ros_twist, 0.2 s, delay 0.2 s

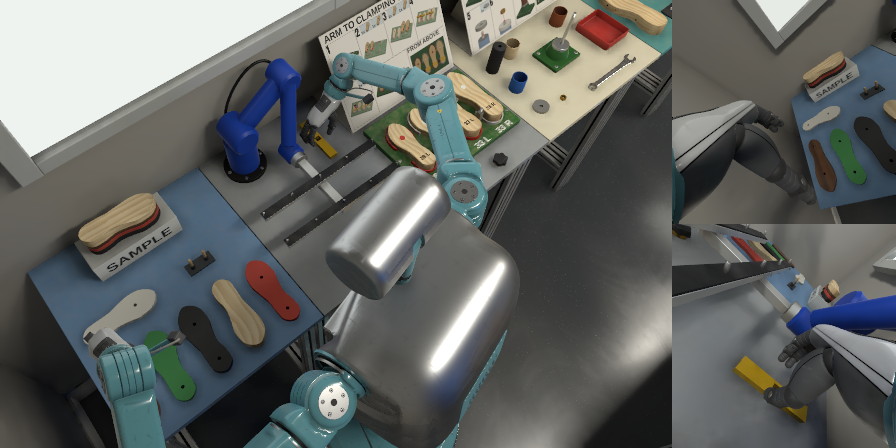R 550 -389 48, 1 4 -100, 27 96 4, 46, tips 15 16 124, 21 77 125, 4 78 126. L 399 389 331, 0 0 -100, -100 0 0, 96, tips 15 12 123, 21 -106 124, 4 -106 125. Base. Camera -72 397 1345, 28 -39 -88, -81 -58 0

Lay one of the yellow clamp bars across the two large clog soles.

right_twist: {linear: {x: 0.004, y: 0.004, z: -0.030}, angular: {x: 0.00, y: 0.00, z: 0.00}}
right_gripper: {position: 0.039}
right_thumb: {thumb_x: -0.001, thumb_y: 0.027, thumb_z: 0.000}
right_index: {index_x: 0.000, index_y: -0.021, index_z: 0.000}
right_middle: {middle_x: 0.000, middle_y: -0.031, middle_z: -0.005}
left_twist: {linear: {x: 0.000, y: 0.000, z: 0.000}, angular: {x: 0.00, y: 0.00, z: 0.00}}
left_gripper: {position: 0.096}
left_thumb: {thumb_x: 0.000, thumb_y: 0.000, thumb_z: 0.000}
left_index: {index_x: 0.000, index_y: 0.000, index_z: 0.000}
left_middle: {middle_x: 0.000, middle_y: 0.000, middle_z: 0.000}
cmd_vel: {linear: {x: 0.000, y: 0.000}, angular: {z: 0.00}}
